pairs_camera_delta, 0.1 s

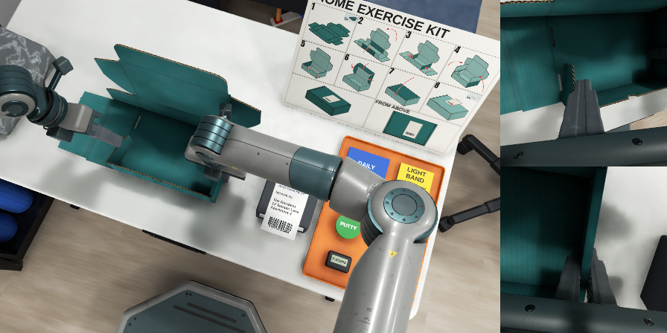R -65 20 1042, 0 27 96, 94 32 -9, 9. L -296 -58 971, 41 26 88, 88 16 -45, 0. Base. Camera 1767, 0 -27 -96

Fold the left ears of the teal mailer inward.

R: position x=+0 y=+0 z=+1 rotation rx=+0.0 ry=+0.1 rz=+0.1 grip=-9 | L: position x=-43 y=-59 z=+13 rotation rx=+0.9 ry=+6.6 rz=-6.0 | base forward=+0 left=+0 turn_left=+0.0
